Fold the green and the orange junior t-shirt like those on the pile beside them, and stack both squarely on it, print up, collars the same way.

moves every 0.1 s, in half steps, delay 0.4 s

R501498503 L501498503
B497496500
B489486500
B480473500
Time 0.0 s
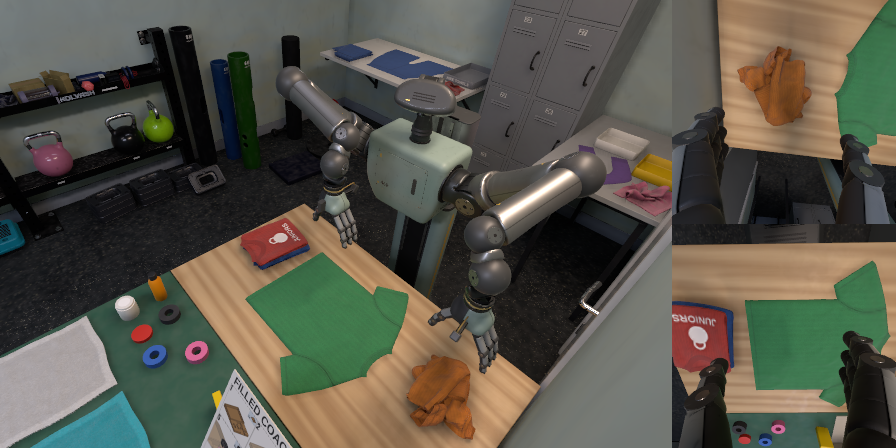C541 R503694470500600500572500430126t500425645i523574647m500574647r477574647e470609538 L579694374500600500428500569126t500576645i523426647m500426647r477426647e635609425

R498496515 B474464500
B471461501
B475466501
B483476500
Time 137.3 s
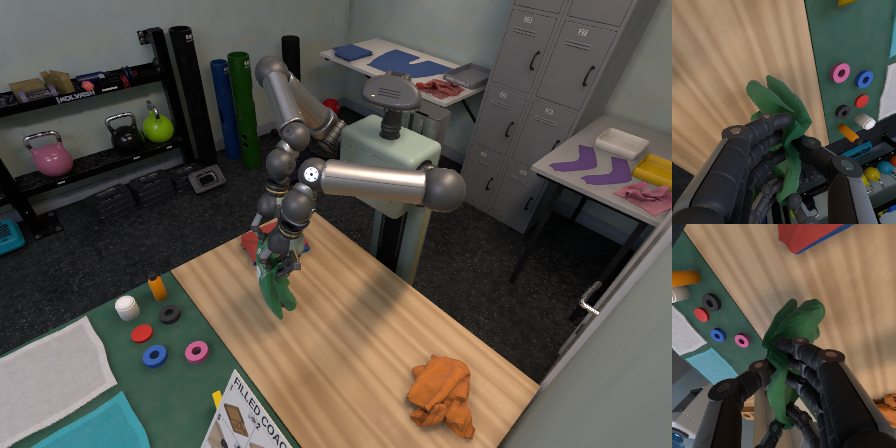C541 R454687450481595474591526531005t500486645i523500645m500508648r477503646e453603543 L464687424471596504409474467005t500516644i523499645m500494647r477501646e560619422

R446496511499482506500e467522519 L460496522499480506500
R453498511500486504500e472520515 L464498520497482505500
R466498510500490504500 L474500515498486503500
R477498507498492503500 L484498511501490503500
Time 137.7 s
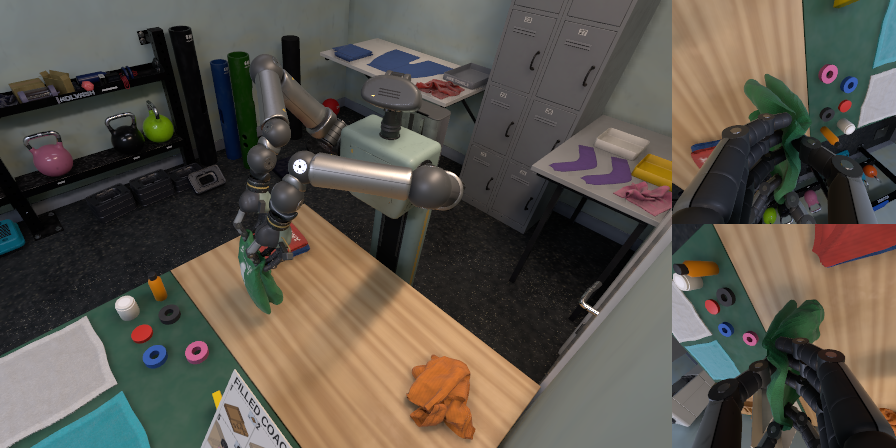C541 R440687453481594471585531544005t500486645i523500644m500508648r477503646e448604550 L454687428467594498417470453005t500516644i523499645m500494647r477501646e552620426

hold
R499498502 L502496501
L503496499499500502500
hold
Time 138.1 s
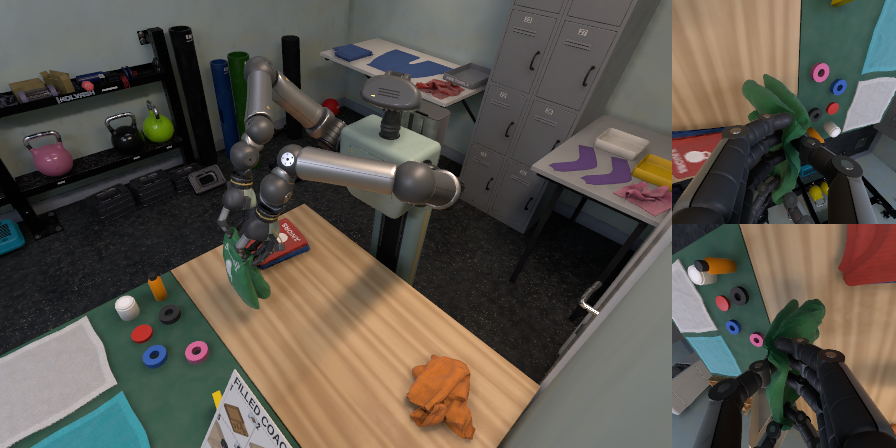C541 R430687455482593468579533552005t500486645i523500644m500508648r477502646e444607553 L446687432464593492424467444005t500516644i523499645m500494647r477501646e547620429

hold
hold
hold
R504498500
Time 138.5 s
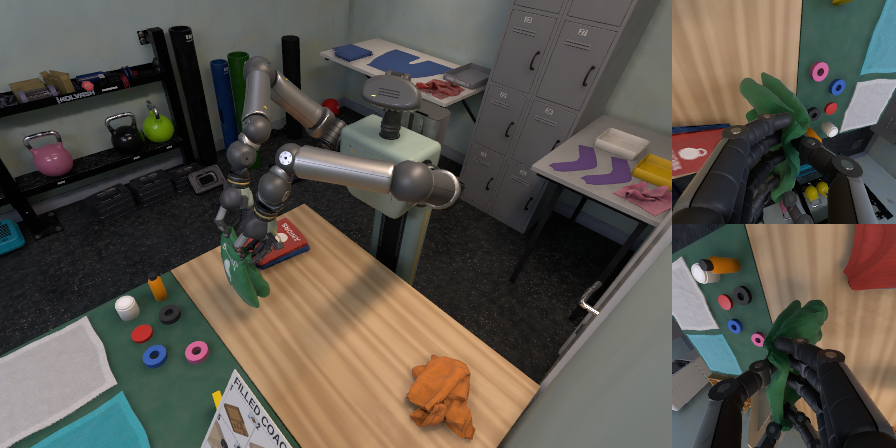C541 R430687455482593467578534552005t500486645i523500644m500508648r477502646e444607554 L446686432464593492425466443005t500516644i523499645m500494647r477501646e547620429

R506496499
hold
R503498502
hold
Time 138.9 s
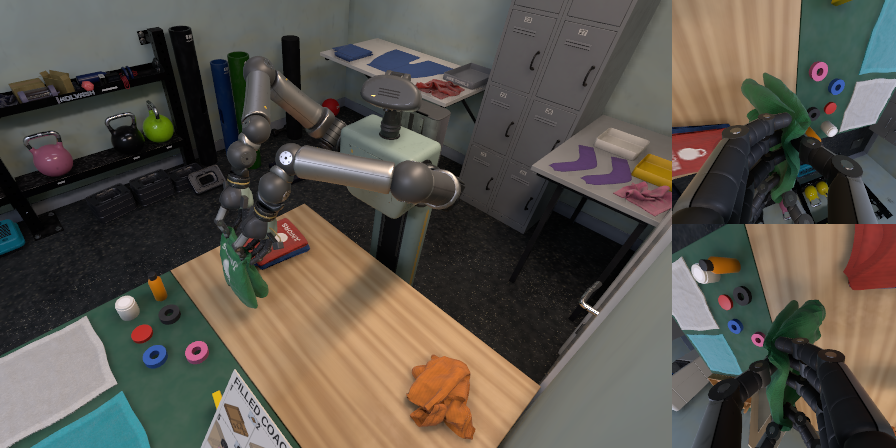C541 R429687455482593467578534552005t500486645i523500644m500508648r477502646e444607554 L446686432464593492425466443005t500516644i523499645m500494647r477501646e547620429

hold
hold
B493498500
B480495500
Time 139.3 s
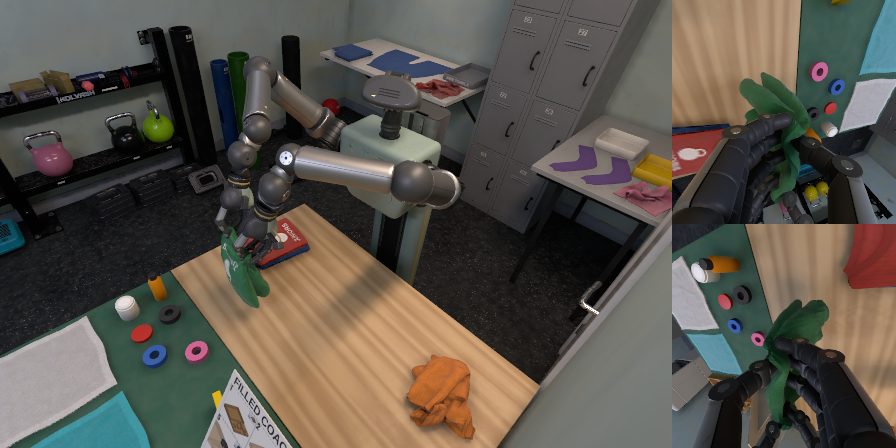C541 R430687455482593467578534552005t500486645i523500644m500508648r477502646e444607553 L446686432464593492425466443005t500516644i523499645m500493647r477501646e547620429

B465491500
B453487500
B447485500
B447486500
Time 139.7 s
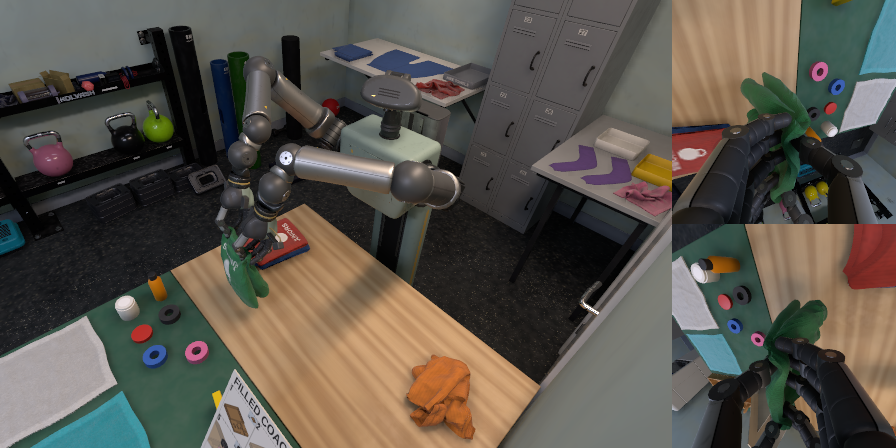C541 R430687456482593468578534553005t500486645i523500644m500508648r477502646e446607557 L446687433464593492425466443005t500516644i523499645m500493647r477501646e549620432

B452487500
B462490500
B475493500
B489496500
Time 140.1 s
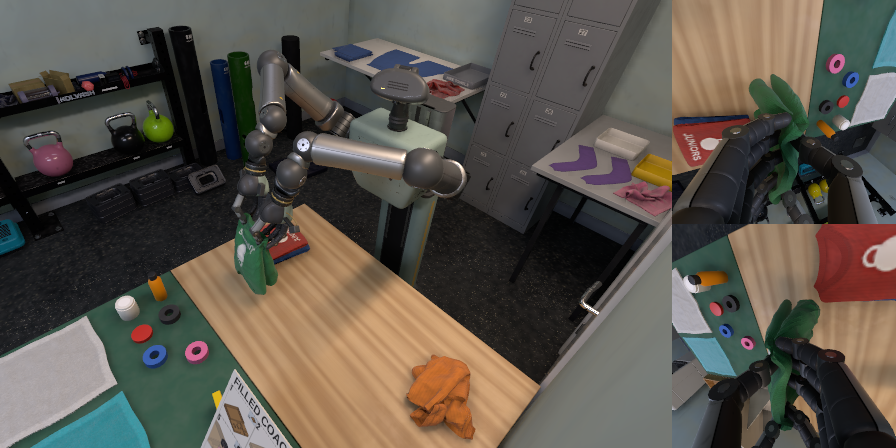C541 R442686476481592467578534552005t500486645i523500644m500508648r477502646e457607577 L458686454463593492425465443005t500516644i523499645m500493647r477501646e560620452

B497491500
B497478500
R499498506500500500500 B494463500
B492453499
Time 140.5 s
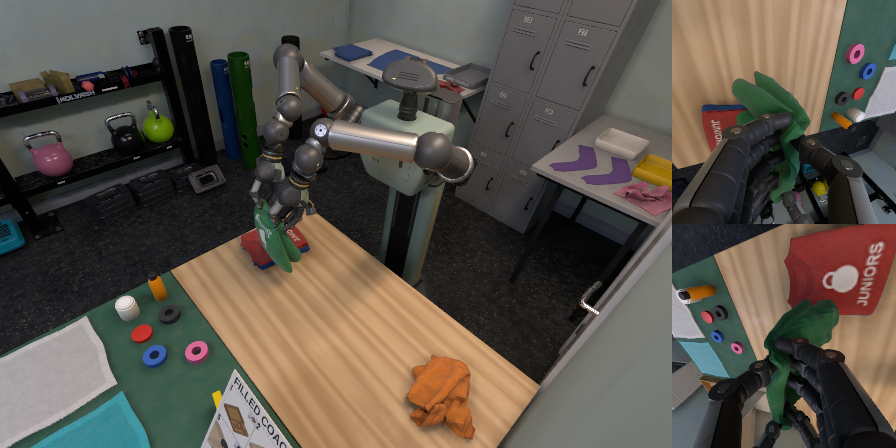C541 R449686490481593467578534552005t500486645i523500644m500508648r477502646e463607587 L465686467464593492425466443005t500516644i523499645m500493647r477501646e565620463

B491450499
B491456499
B494470500
B498488500
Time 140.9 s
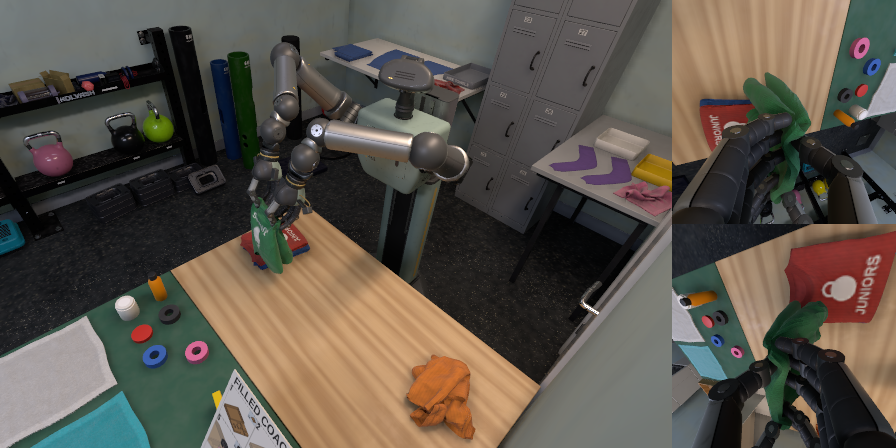C541 R442687496481593468578534553005t500486645i523500644m500508648r477502646e454607599 L458687474463593493425466443005t500516644i523499645m500493647r477501646e557620474

hold
L511500490
hold
hold
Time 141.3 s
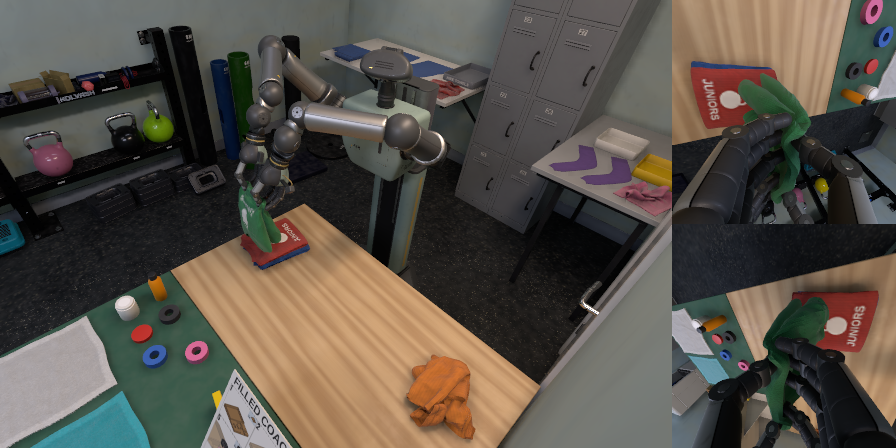C541 R431687514482593467578534552005t500486645i523500644m500508648r477502646e446607610 L447686491464593491425466444005t500516644i523499645m500493647r477501646e549620486

hold
hold
hold
hold
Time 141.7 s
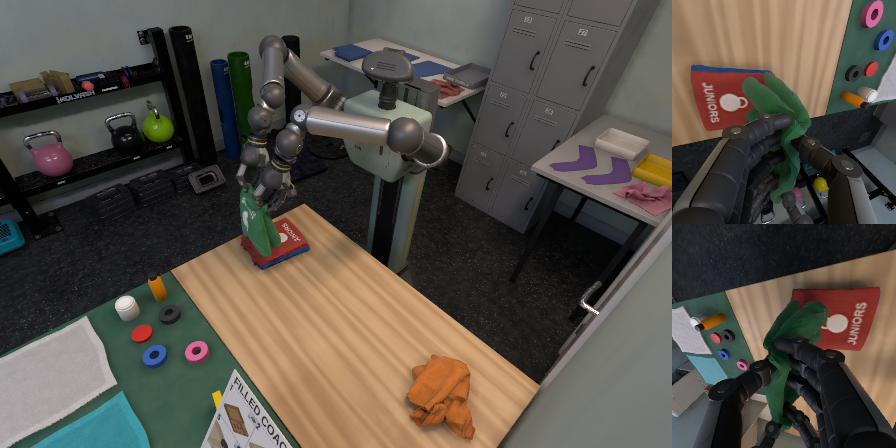C541 R433687511481593468578534552005t500486645i523500644m500508648r477502646e447607610 L449687488463593492425466443005t500516644i523499645m500493647r477501646e549620485

hold
hold
hold
hold
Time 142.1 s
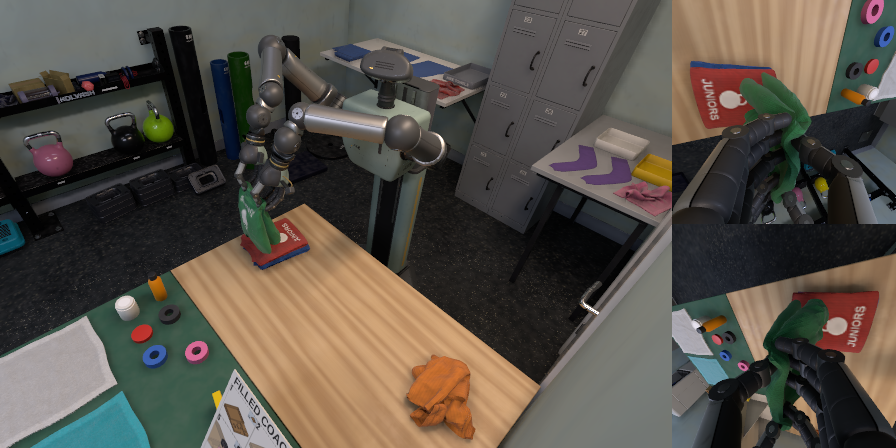C541 R432687512481593468578534552005t500486645i523500644m500508648r477502646e446607610 L448687489464593492425466443005t500516644i523499645m500493647r477501646e549620485

hold
hold
hold
hold
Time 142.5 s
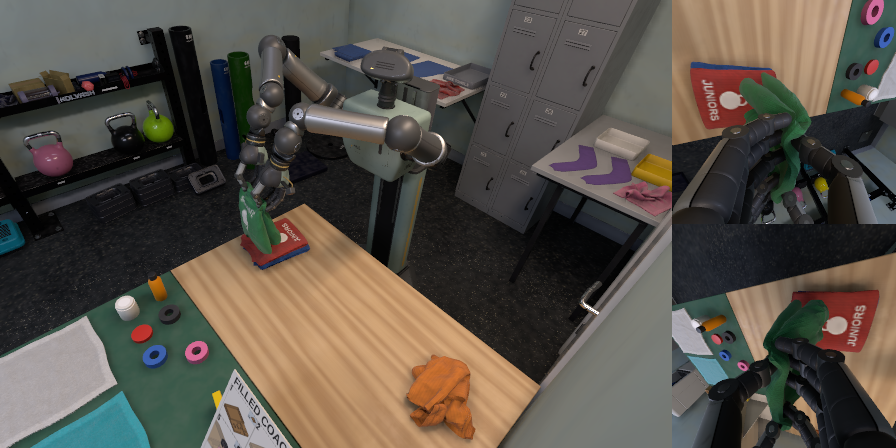C541 R432687512481593468578534552005t500486645i523500644m500508648r477502646e446607610 L448687489464593492425466443005t500516644i523499645m500493647r477501646e549620485

R493498496 L493498496
R483498489 L484498488
R474500481e490516478 L475500480
R467500477499500502500e484526473 L468502476499500502500
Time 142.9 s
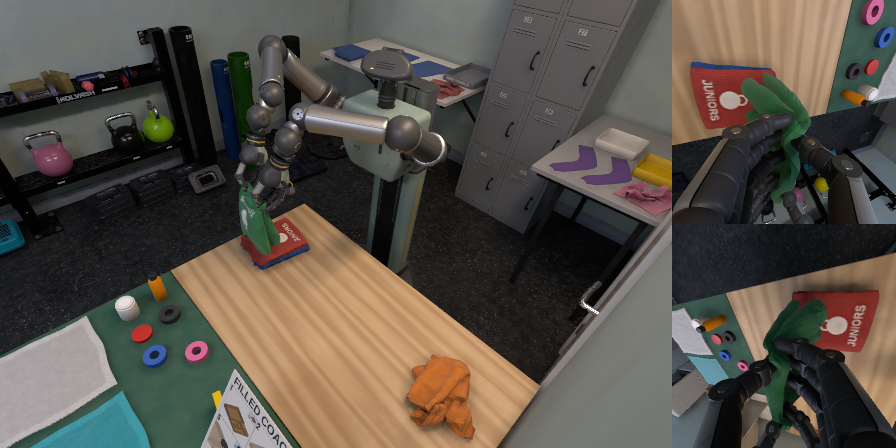C541 R432687512481593468578534552005t500486645i523500644m500508648r477502646e446607610 L448687489464593492425466443005t500516644i523499645m500493647r477501646e549620485

R464502478 L467502477
R468504480 L470502479
R474502481499500502500 L474502481
R477504484 L478504482
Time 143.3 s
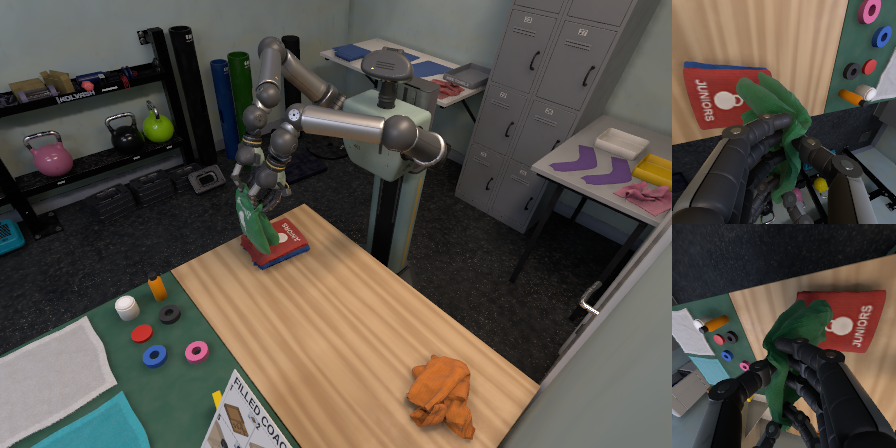C541 R428687509481593468578534552005t500486645i523500644m500508648r477502646e444610607 L444687486464593492425466443005t500516644i523499645m500493647r477501646e544621488

R479504485498500503500 L480504483498498503500
R481508486e491520480 L482506484
R484514488e485528482 L485514486
R485520491499500502500e486526484 L487522490499500502500
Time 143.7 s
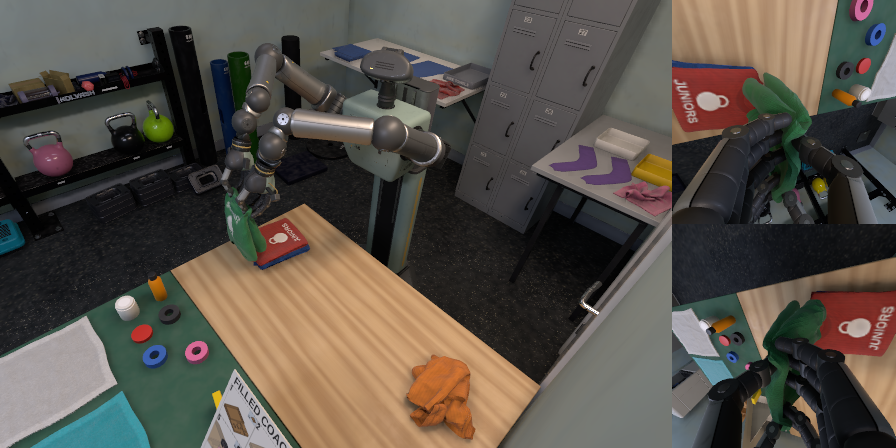C541 R421688504481593467578535552005t500486645i523500644m500508648r477502646e444613602 L436688481463593492425466443005t500516644i523499645m500493647r477501646e538623491

R488526493 L491526492
R494526494499500502500 L494526494500500504500
R498522496 L498522496
R498516499499500502500 L499516497
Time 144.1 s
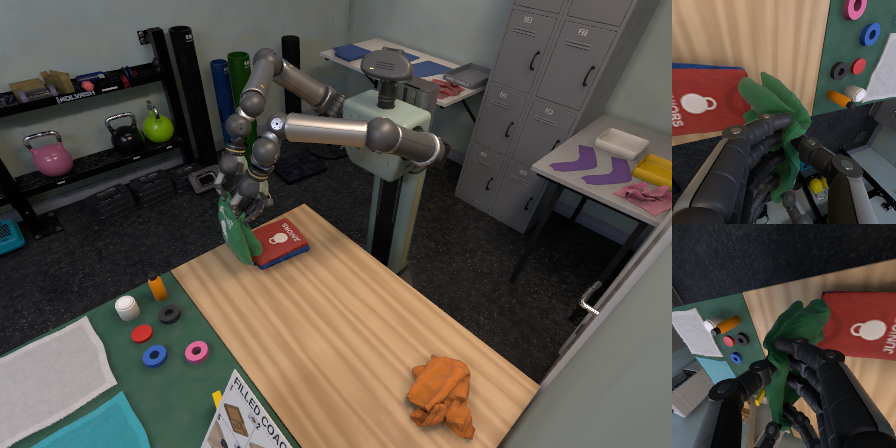C541 R416691501480592467578536552005t500486645i523500644m500508648r477502646e442617599 L432691478462592491426464443005t500516644i523499645m500493647r477501646e535626492

R500506500
hold
hold
L504498500
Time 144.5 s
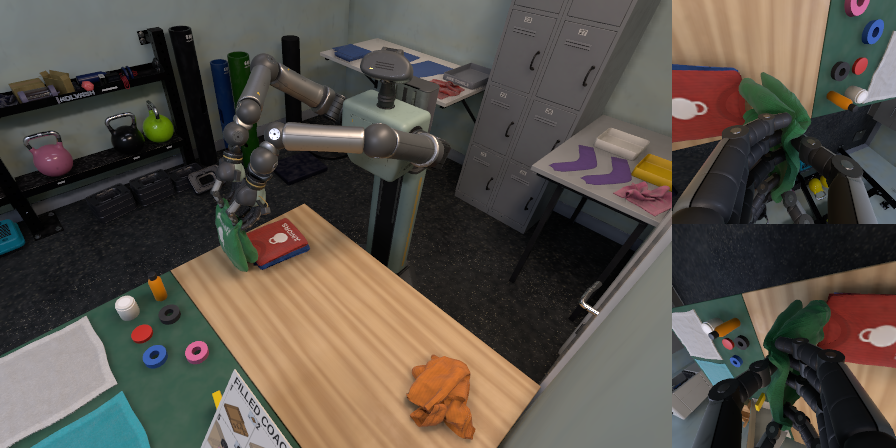C541 R414696499479592466577537552005t500486645i523500644m500508648r477502646e440620598 L430696477461592491426463444005t500516644i523499645m500493647r477501646e534629491

R503498502
R509502505499500502500 L510504504499498502500
R516508512498500503500 L517508511496498502500
R524514517495500504500 L526514516497498505500
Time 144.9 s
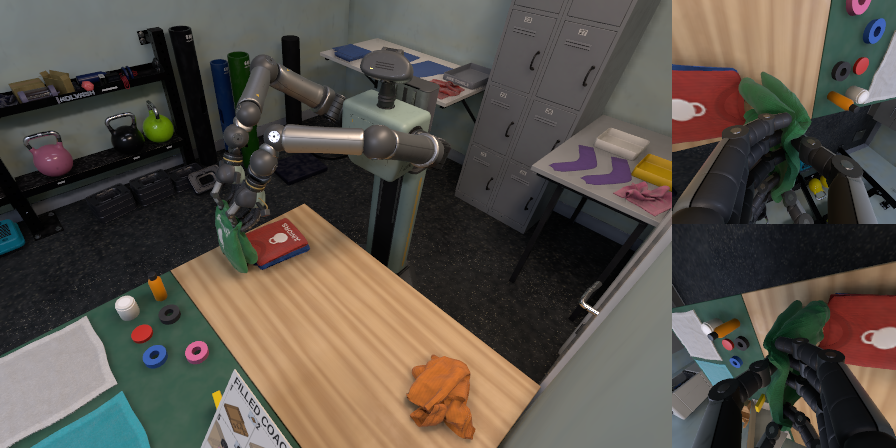C541 R414697499479592466577537552005t500486645i523500644m500508648r477502646e440620598 L430697477461591491426463444005t500516644i523499645m500493647r477501646e534630490

R531518522494500506500 L532518520497498505500
R533522523496502507500 L534522521496500507500
R532524524496502507500 L533522523496500507500
R532524524496500507500 L533524523496498507500
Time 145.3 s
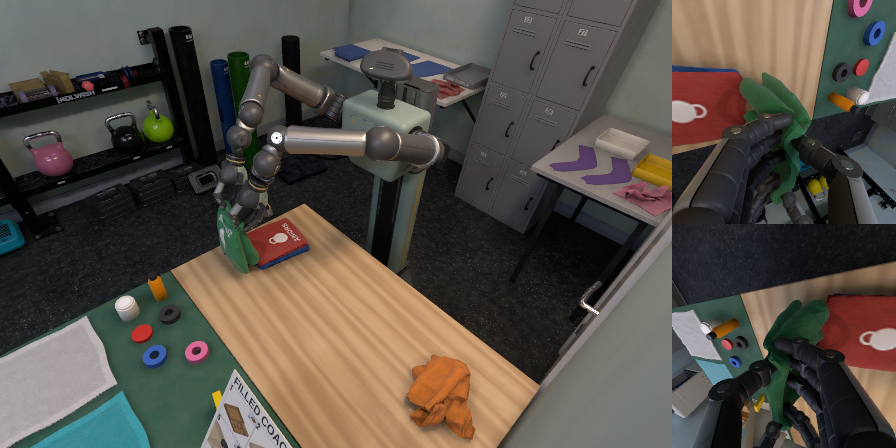C541 R416699501477591464576539551005t500486645i523500644m500508648r477502646e438620601 L432699478459591489428460444005t500516644i523499645m500494647r477501646e538630487

R530522523494500506500 L533524523496498507500
R531524522494500506500e498500508 L533524523496500507500
R531524522496500507500e498500503 L531524522496500507500
R533524523496502507500e497504501 L532526520496498507500
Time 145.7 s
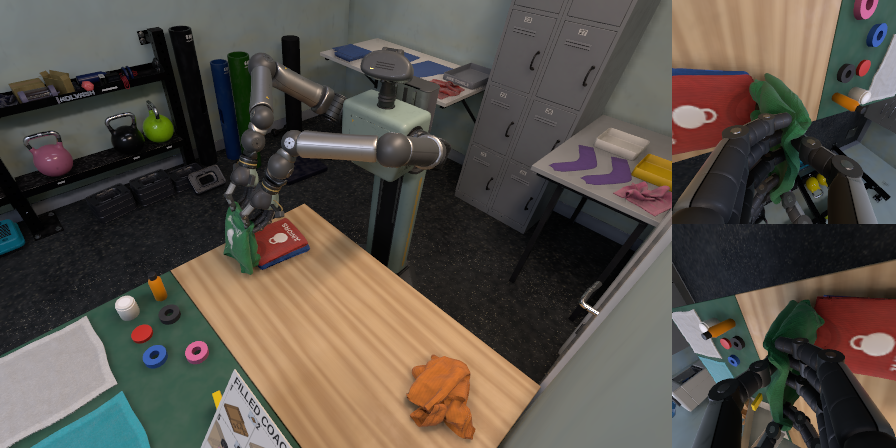C541 R423704506472588461574545549005t500486645i523500644m500508648r477502646e436621605 L439704483455588485430455445005t500516644i523499645m500494647r477501646e545631481

R530526523496502507500 L532526520496498507500e517506487
R529526522496500507500 L530526521496500507500
R530526523496500507500 L530526521496500507500
R527524521494500506500 L528524520496498507500
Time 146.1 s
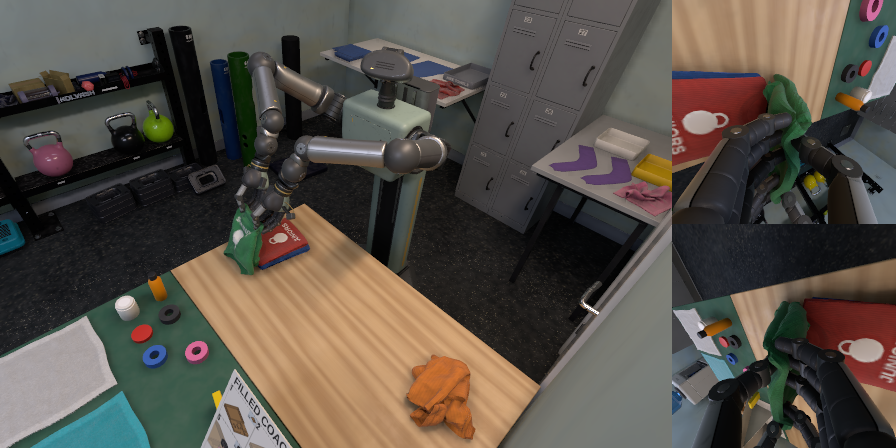C541 R429710510467585458572551547005t500486645i523500644m500508648r477502646e436621607 L446710487450585482433449446005t500516644i523499645m500494647r477501646e551633476

R524520517494500506500 L524520517496498507500
R518516513 L518516513
R514510508499502502500 L514512508499500502500
R509504505499500502500
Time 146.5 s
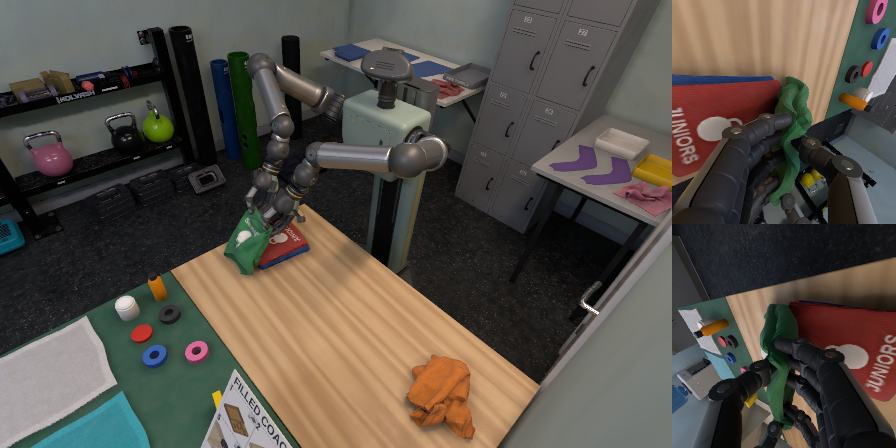C541 R435716515463581455569556545005t500486645i523500644m500508648r477502646e435622607 L451716492446581479436444448004t500516644i523499644m500494647r477501646e554634474

L503500502
hold
hold
hold
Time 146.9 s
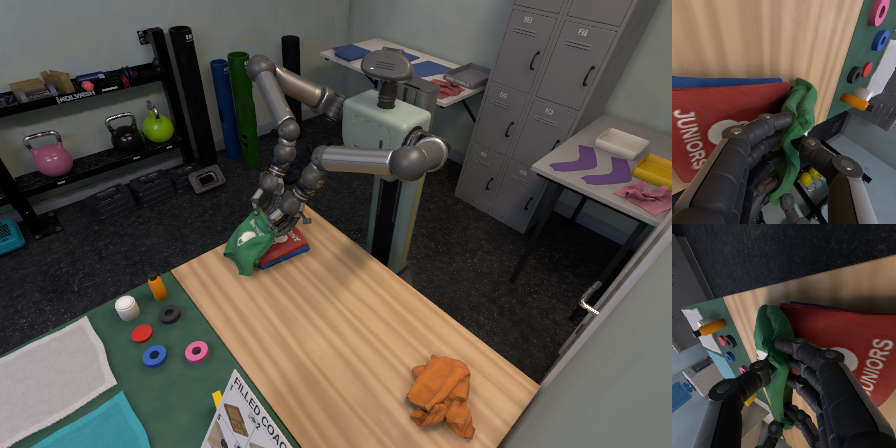C541 R438718516461580454568559543005t500486645i523500644m500508648r477502646e435622605 L454719493444580478437442449004t500516644i523499644m500494647r477501646e554635473

hold
hold
hold
hold
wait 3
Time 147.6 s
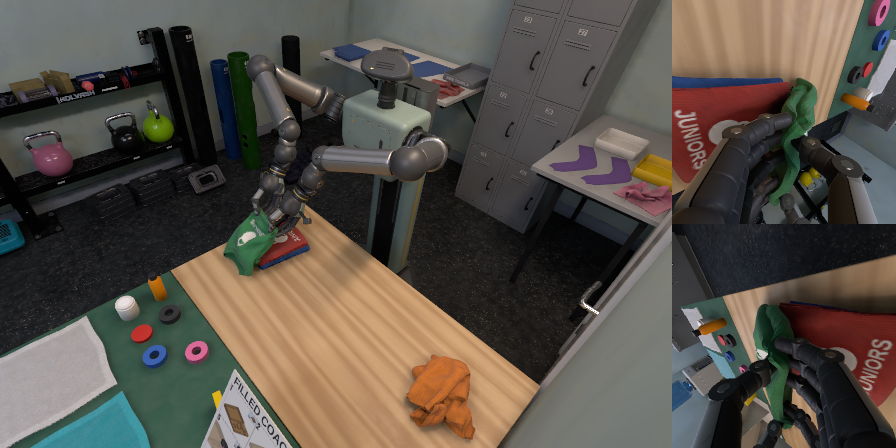C541 R438718516461580453568559544005t500486645i523500644m500508648r477502646e435623605 L454718494444580478437442449004t500516644i523499644m500494647r477501646e554635473

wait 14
R502498504 L503498502
R507500507 L510498506499500502500
R516500512499502502500 L517498511
R523500519 L524500517496500502500
R529500522498500503500 L530500521
R530502523498500503500e513488487 L531502522498498503500
R529502522498502503500 L530502521498498503500
R527508521497502505500 L528508520497500505500e501496503
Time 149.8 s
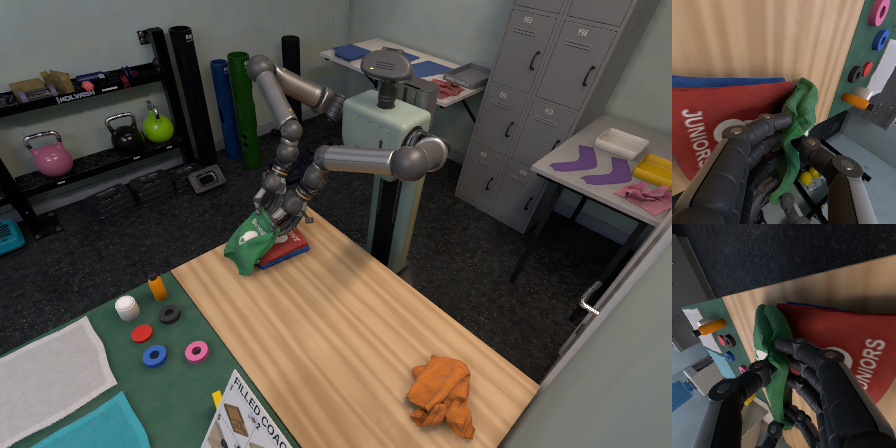C541 R440719518460579453568559543005t500486645i523500644m500508648r477502646e436622605 L457719496443579477438440449004t500516644i523499644m500494647r477501646e555635473

R525514520497500505500 L526512519496500507500
R525520520497500505500 L524520517496498507500
R524524517496502507500 L523526516497498505500
R523528516496502507500 L523530516497500505500
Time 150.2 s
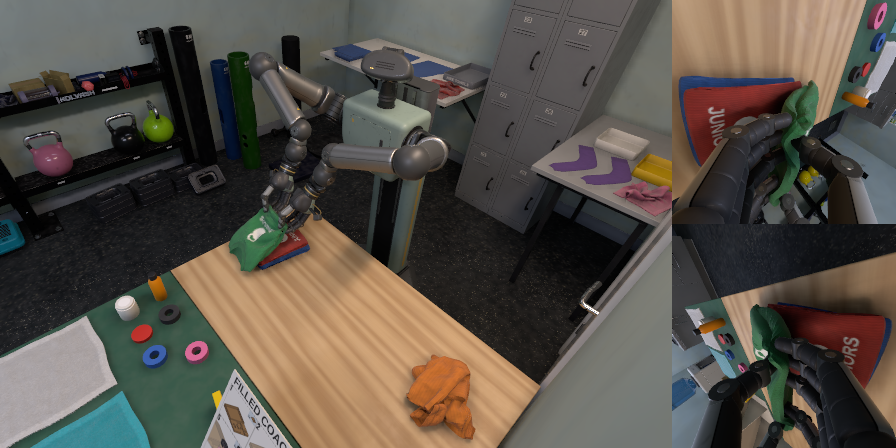C541 R446720523458577452567562541005t500486645i523499644m500508648r477502646e438619602 L463720500441577475440437450004t500516644i523499644m500494647r477501646e556634473

R519530514497500505500 L522530514497500505500
R517530515497500505500 L519530512494498506500
R515530514496502507500 L516530512494498506500
R513528513496502507500 L513528510497498505500
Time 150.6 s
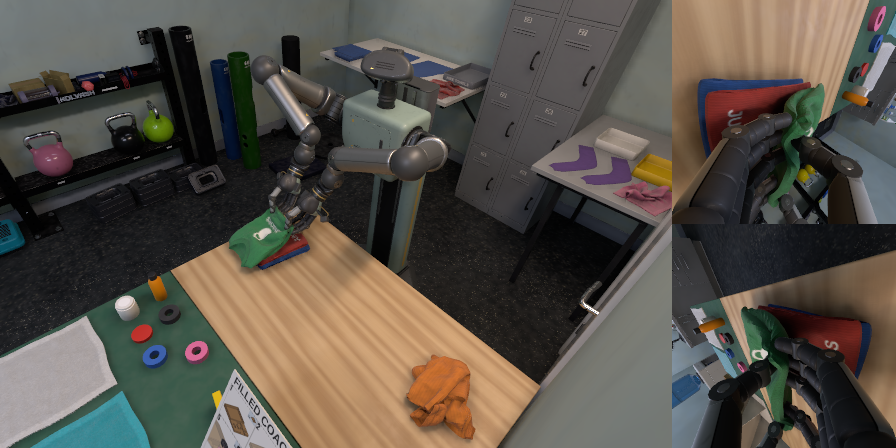C541 R451725526454573450564566539005t500486645i523499644m500508648r477502646e442621593 L467725504438573473443433452004t500516644i523499644m500494647r477501646e554636473

R511524509497500505500 L510524506497500505500
R507518507498500503500e513514471 L509518505498500503500
R504512505e511510479 L507512504
R504506505 L505506503499500502500
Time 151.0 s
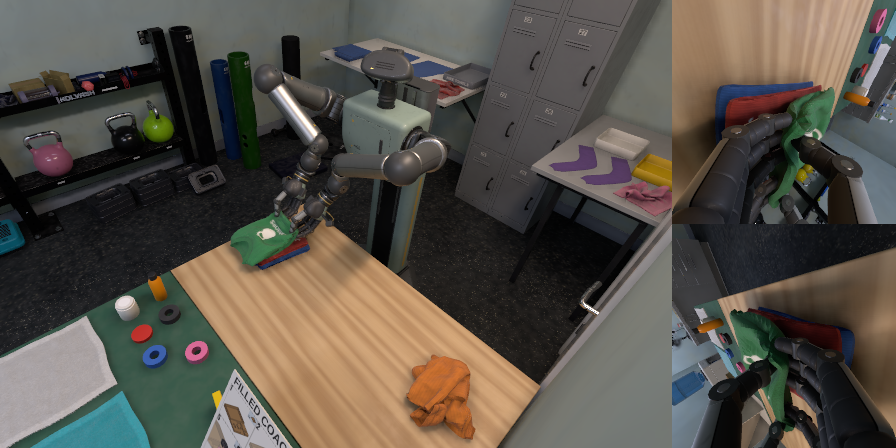C541 R454732529451570448561570537005t500486645i523499644m500508648r477502646e446625582 L470732506435570470446430454004t500516644i523499644m500494647r477501646e550640473

hold
hold
hold
hold
